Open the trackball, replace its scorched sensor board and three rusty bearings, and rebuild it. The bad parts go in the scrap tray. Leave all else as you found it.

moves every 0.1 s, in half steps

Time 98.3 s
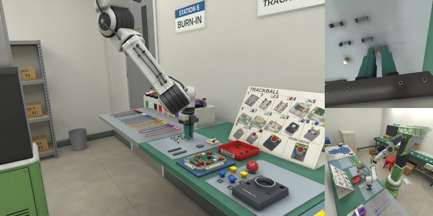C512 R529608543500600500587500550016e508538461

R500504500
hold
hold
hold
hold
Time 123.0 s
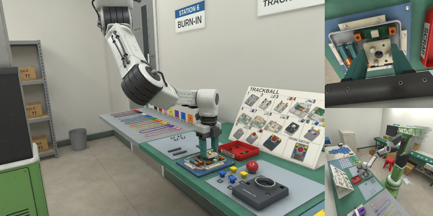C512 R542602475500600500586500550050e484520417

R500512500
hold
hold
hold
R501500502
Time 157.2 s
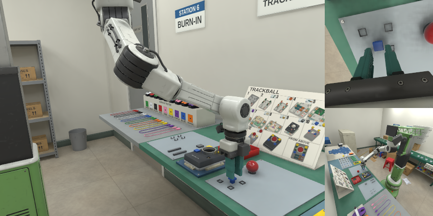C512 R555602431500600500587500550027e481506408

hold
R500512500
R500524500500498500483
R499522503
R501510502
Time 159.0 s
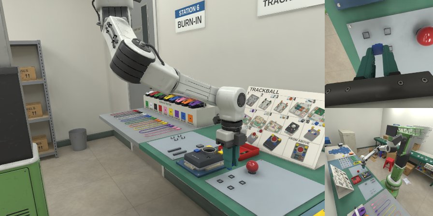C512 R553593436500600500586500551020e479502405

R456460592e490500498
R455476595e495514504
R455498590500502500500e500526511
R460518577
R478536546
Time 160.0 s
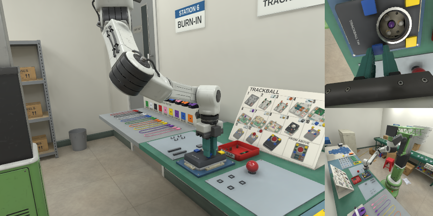C512 R541596461500600500587500550020e478511409

R499500498
hold
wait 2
R500506500
R500514500
R500516500
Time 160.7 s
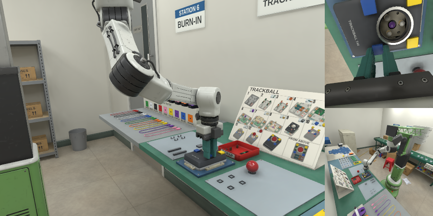C512 R540598461500600500587500550020e478511409

R500512500
R500510500
R500514500
R500518500
R500522500
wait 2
R500512500
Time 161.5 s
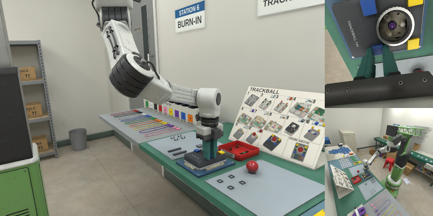C512 R541599461500600500587500550020e478512410

R500502500500500500510
R500500500500500500507
hold
hold
hold
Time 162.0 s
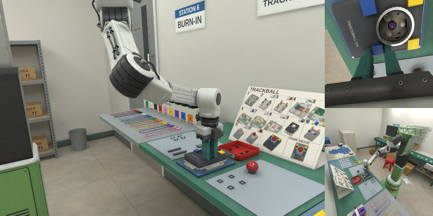C512 R541599461500600500587500550026e478512410

hold
R500496500
R500480500e503484492
R504464498500500500527
R525458492
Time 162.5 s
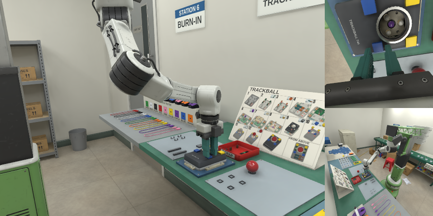C512 R541595461500600500587500550027e478510409

R548462485
R571476477
R582490473
R588502472
R588506472e561490522
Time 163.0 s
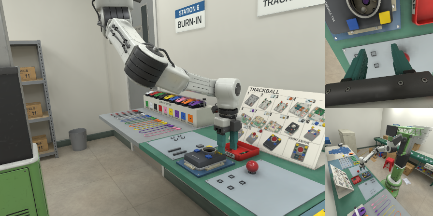C512 R558590455499600500587500550054e490506411

R586512473e561492527
R580516473e555496529
R561522479499500498500
R540524486
R521514493
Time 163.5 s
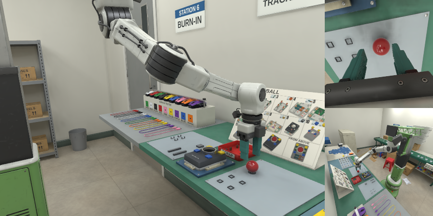C512 R576595449500600500587500550054e502506417

hold
R500500500
hold
hold
R500520500
R500538500
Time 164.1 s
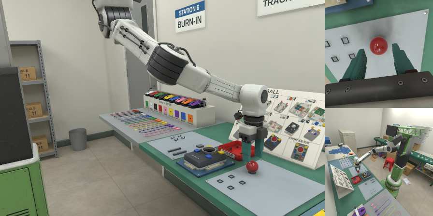C512 R577596449500600500587500550054e503507418

R498536501
R500520500500500500486
R500510500
hold
hold
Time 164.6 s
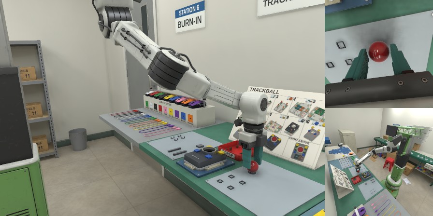C512 R577603449500600500587500550047e503510421

R500500500
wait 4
R500496500
R500492500
R500484500
R498476501e502482490
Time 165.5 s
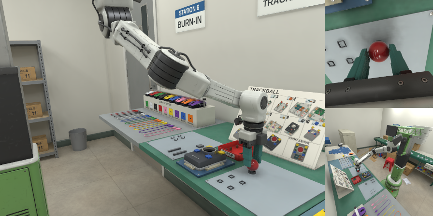C512 R577601449500600500587500550043e503509420

R490460506
R478446515
R457438531
R436442548
R422454556e463490474
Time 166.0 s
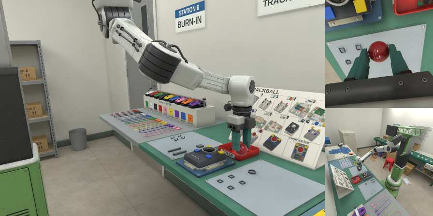C512 R569588455500600500587500550043e497504414

R415468561e466496480
R412482565e467508488
R412494565e470518495
R422512558
R436530548
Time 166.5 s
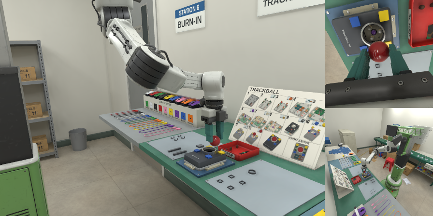C512 R546585472500600500587500550043e489507411

R462542529
R485544511
R498538501
R501528497
R500516500
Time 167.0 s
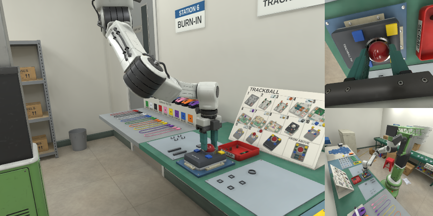C512 R542595475500600500587500550043e486514414

R500508500500500500512
R500502500
hold
hold
hold
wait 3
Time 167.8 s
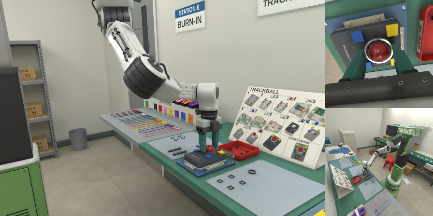C512 R542596475500600500587500550055e486514414

R500490500
R500480500e506486493
R500470500
R500460500500500500526
R503438503
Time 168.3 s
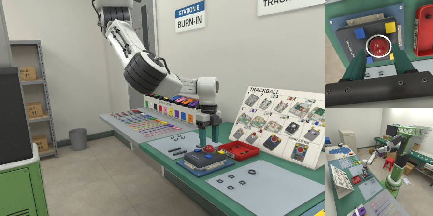C512 R543588475500600500587500550055e487511412

R512420508
R527412517e540460497
R540414523
R543432525
R538456523
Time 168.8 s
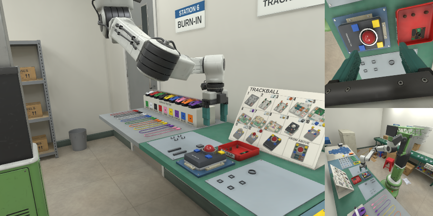C512 R551568480500600500587500550081e496502412

R523480514
hold
hold
R500500500
hold
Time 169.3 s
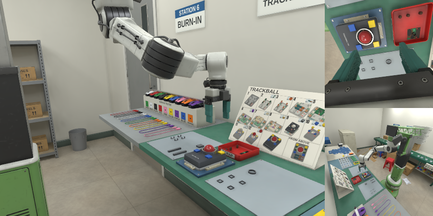C512 R553567481500600500587500550081e500502414

hold
hold
hold
hold
hold
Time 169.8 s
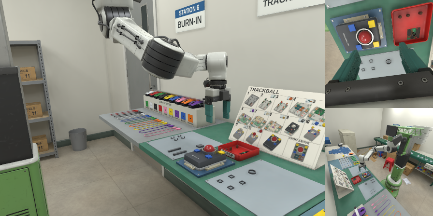C512 R553567481500600500587500550081e500502414

done
